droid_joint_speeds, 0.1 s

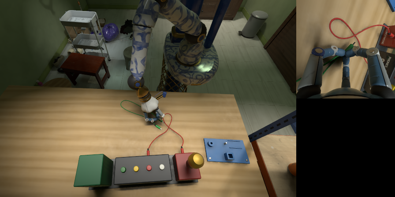R joints 65 44 25 111 25 35 -61, 444 -202 837, 32 42 -85, 95 -18 27, 3, tips 0 -10 132, 7 4 129, -8 6 133. Torso joints 530. Base. Camera 758 -252 1516, -55 0 -84, 0 100 -1

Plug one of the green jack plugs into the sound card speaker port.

[-0.04, -0.06, -0.03, -0.04, 0.07, -0.02, 0.15, 1.00, 0.000, 0.000, 0.000, -0.010, -0.007, -0.005, 0.013, -0.002, -0.002, 0.000, 0.000, 0.000, 0.00]
